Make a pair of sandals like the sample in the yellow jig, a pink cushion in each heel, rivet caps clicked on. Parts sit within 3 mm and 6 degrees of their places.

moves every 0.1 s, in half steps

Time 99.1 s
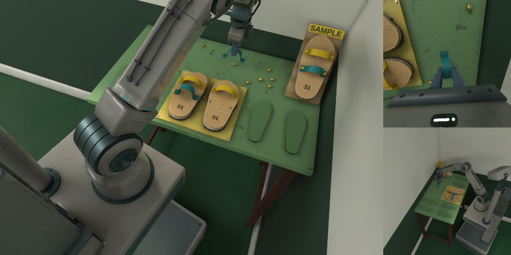C555 R547654446505599512533487593021e512552370

R471480396
R471482396
R473486394
R471490394498502502500
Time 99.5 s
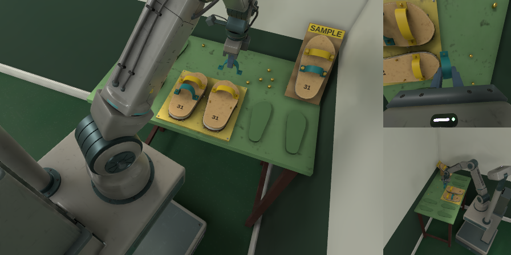C555 R541650424505599512534487593021e505539355

R471494394
R471498394
R473504396500500500500
R473514402
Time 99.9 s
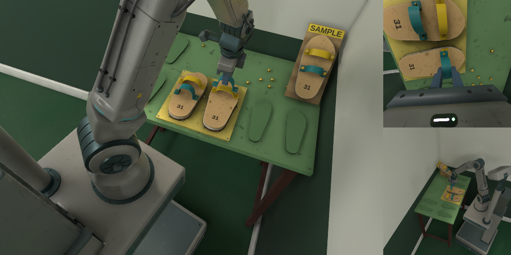C555 R535650402504599512534487593021e497531342

R480524430
R488528460
R498520484
hold
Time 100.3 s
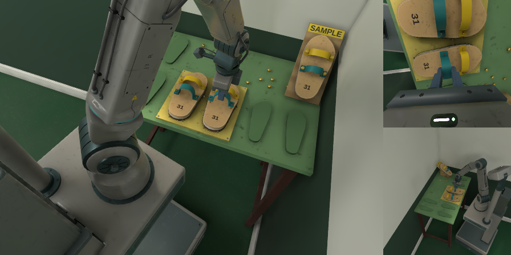C555 R532655392504599512534488593021e496529339

hold
hold
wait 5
R496508502
R494516502502498502500
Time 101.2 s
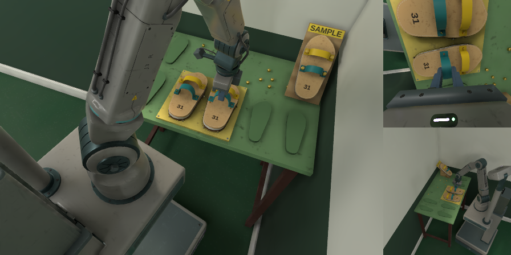C555 R532655392504599512534488593021e496530339

R496518500
R500516498500498500500
R500514500
R500514502
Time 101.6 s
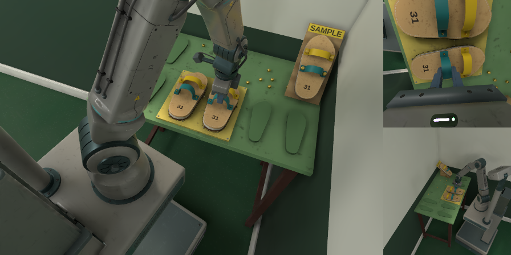C555 R532658392504599512533487594021e499531340

R500508500
hold
hold
R500504500500500500512
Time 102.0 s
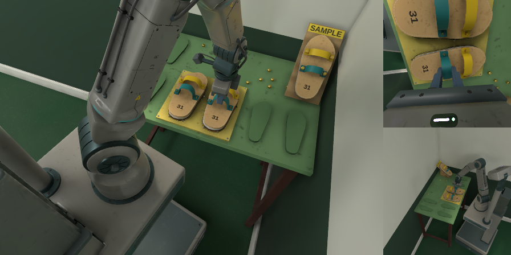C555 R532659392504599512533487594021e499531341

hold
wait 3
R500500500
hold
hold
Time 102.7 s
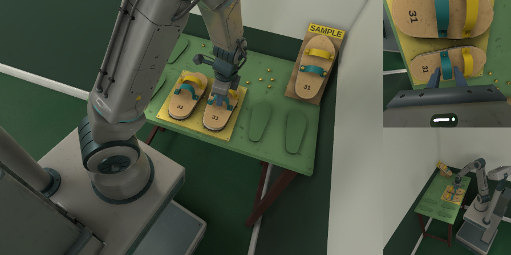C555 R532660392504599512533487594033e499531341

R500480500
R502460502
R506442506
R516442516498500502500
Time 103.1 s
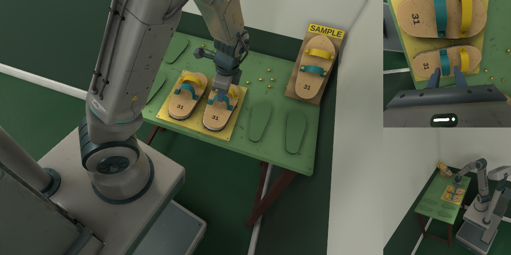C555 R532653393504599512533487594033e495529338

R536466542496502502500
R558498564494502502493
R570524576492500502500
R572534576492500502500
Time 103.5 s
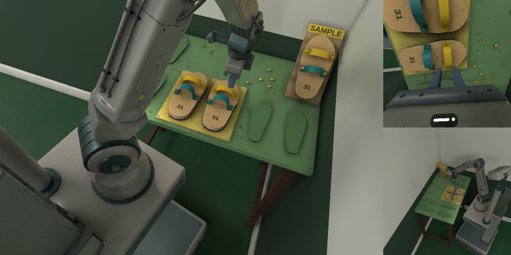C555 R542650404502600508534492594026e503534344

R568542574492502502500
R568548574494502502500
R566554572494502502500
R560554566494500500500
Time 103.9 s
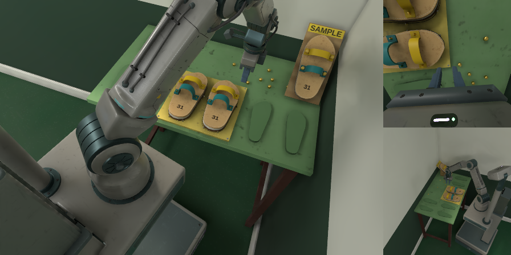C555 R555658417501600503535497594026e517549358

R544548550496500500500
R526538530498500500500
R512522512
hold
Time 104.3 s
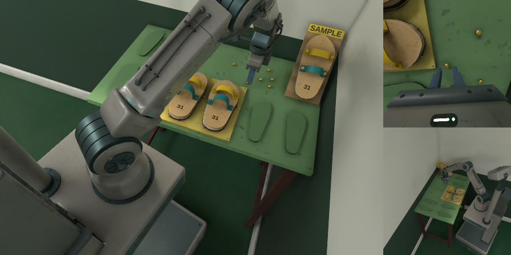C555 R563668426500600500535500594026e523559366

hold
hold
hold
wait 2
R500508498
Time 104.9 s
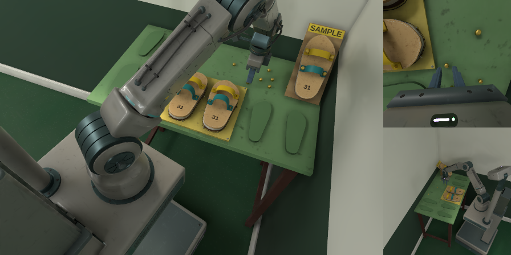C555 R563668426500600500535500594026e523559366

R500516498
R500526500
R500528500
R500518500
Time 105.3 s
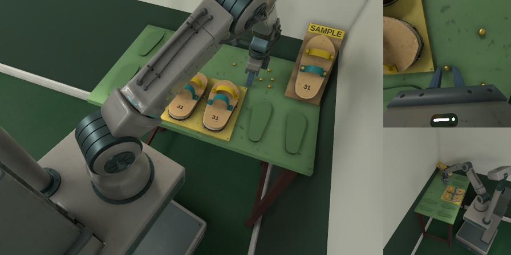C555 R563673426500600500535500594026e524561367

R500506500
hold
R500500500500500500474
hold
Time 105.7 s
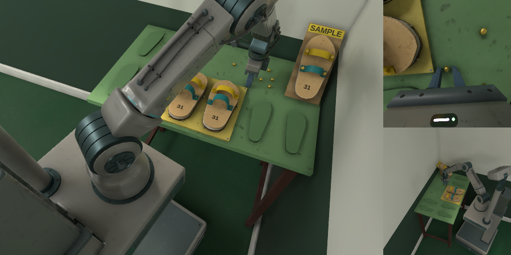C555 R563673426500600500535500594017e524562367

hold
hold
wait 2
R498480498
R494458496
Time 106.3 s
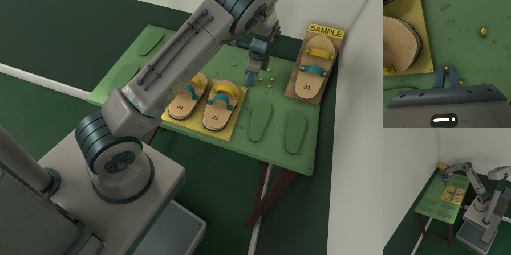C555 R563672426500600500535500594011e524561367

R470436484
R444428470
R422434458
R410450449
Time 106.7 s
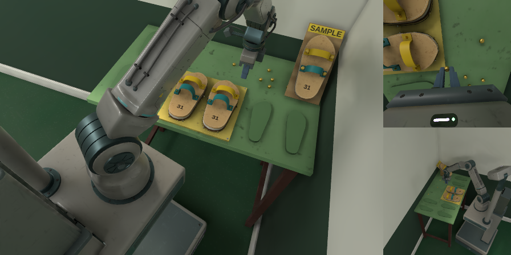C555 R553659421500600501535499594011e515548360

R404468447
R400478445
R400488443
R398496443
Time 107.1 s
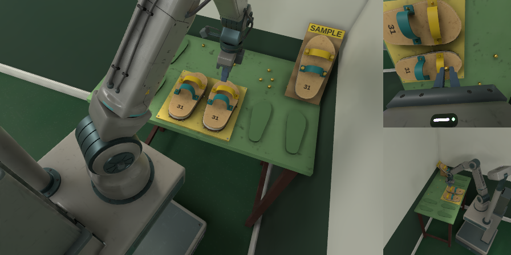C555 R533654410500600501535499594011e502536352

R400510445
R408522449
R434532464
R462534480
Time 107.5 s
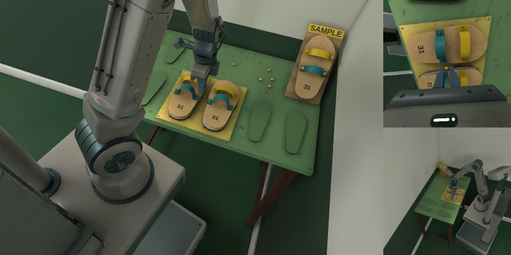C555 R514657400500600501535499594011e493531348

R486524492
hold
R500500500
hold
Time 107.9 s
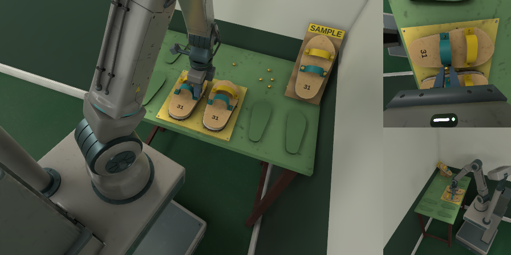C555 R512660399500600500535500594011e493531349

hold
hold
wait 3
R500506500
R498514500
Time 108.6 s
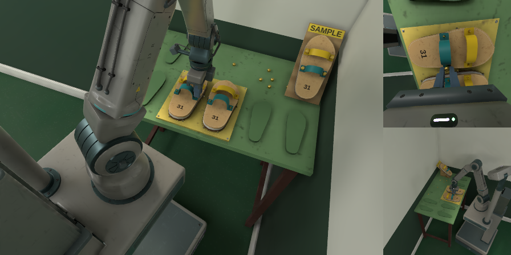C555 R513661399500600500535500594011e494531350

R498518500
R500516500
R500510500
hold
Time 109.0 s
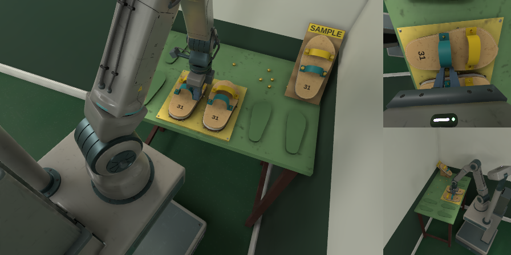C555 R512664399500600500535500594011e495533352

hold
hold
R500500500498500500510
R500500500498500500506
hold
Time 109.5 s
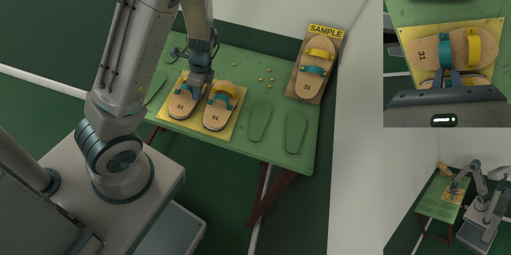C555 R512664399500600499535501594017e495533352

hold
R500494500
R500484500
R500482500
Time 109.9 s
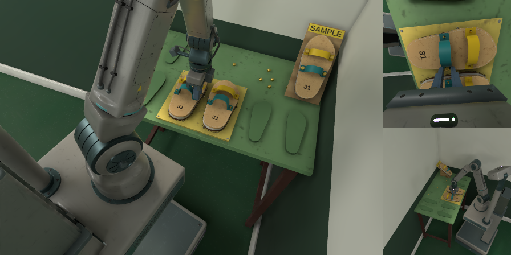C555 R512663399500600499535501594017e495532351

hold
hold
hold
R500500500500500500483
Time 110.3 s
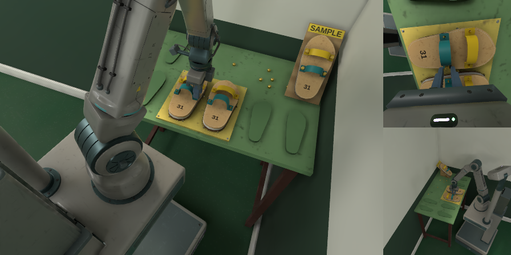C555 R512662399500600500535500594017e494532350

hold
hold
hold
R500504500
R500514500
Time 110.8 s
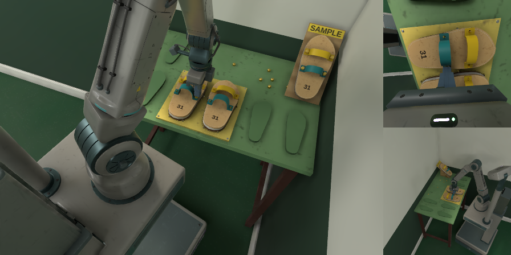C555 R512662399500600500535500594000e494532351

R500522500
R500526500
R500530500
R500530500500500500500
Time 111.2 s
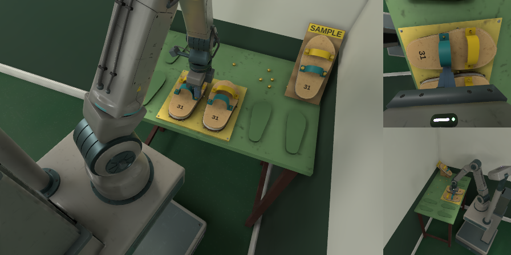C555 R512663399500600500535500594000e495532352

hold
hold
R502500502
R508474512
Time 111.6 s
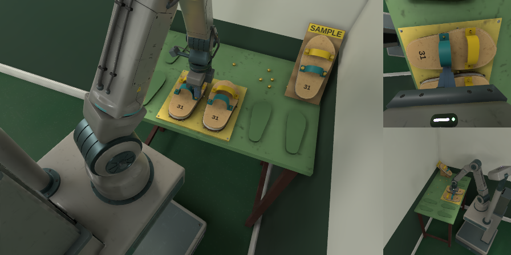C555 R512663399500600500535500594000e495532351

R530466542
R550478570500500500526
R563498592
R567506598
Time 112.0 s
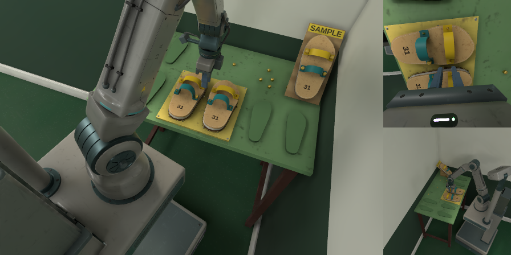C555 R521659412500600500535500594026e499536355

R567508596e544552562
R567512598
R567516598
R567518598
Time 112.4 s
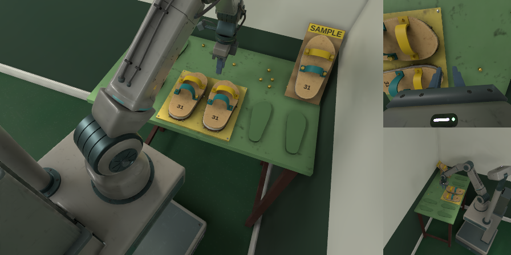C555 R533660430500600499535501594026e509548368

R565520596
R561524592
R548528570
R532526544
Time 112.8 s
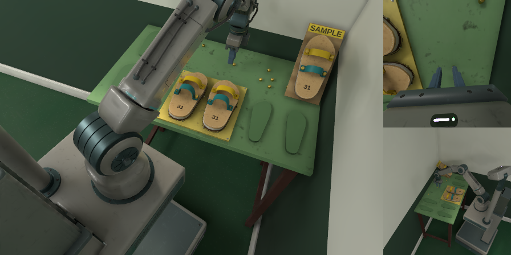C555 R547665449500600499535501594026e516564380

R516516520
hold
R500500502
hold
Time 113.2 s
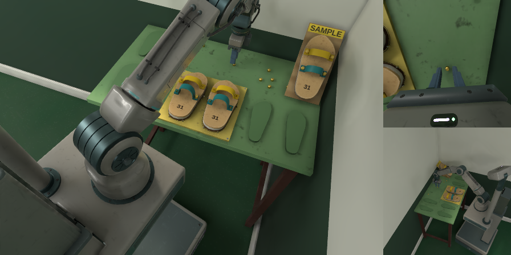C555 R550668453500600500535500594026e517568382

hold
hold
hold
R500508500
R500516500
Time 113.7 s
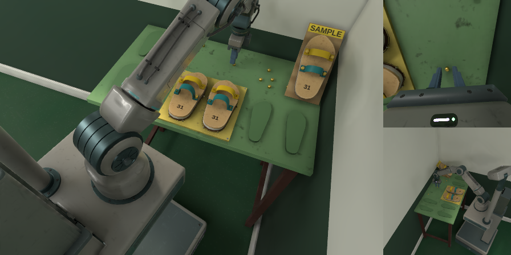C555 R549669453500600500535500594026e517568382

R500526500
R500528500
R500520500
hold
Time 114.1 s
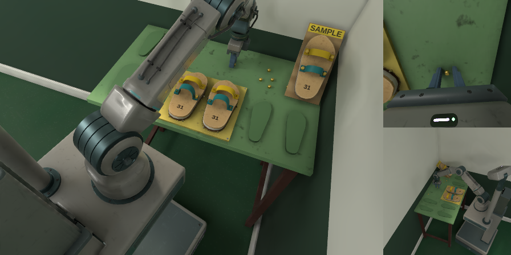C555 R549673453500600500535500594026e517571384

hold
R500500500500500500474
R500500500
hold
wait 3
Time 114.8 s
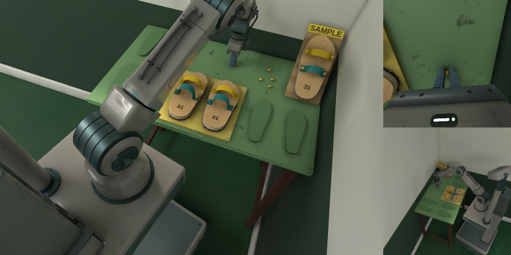C555 R549673453500600500535500594011e517571384

R496480496
R486462490
R458446474
R430446458
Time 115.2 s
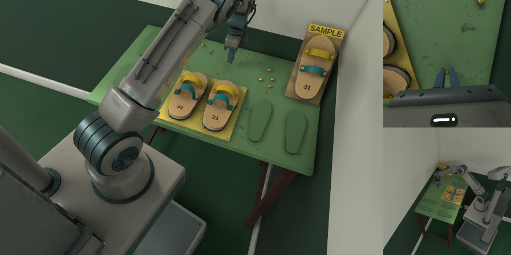C555 R544666449500600500535500594011e515564381

R412450448
R406460441
R404470439
R402476437
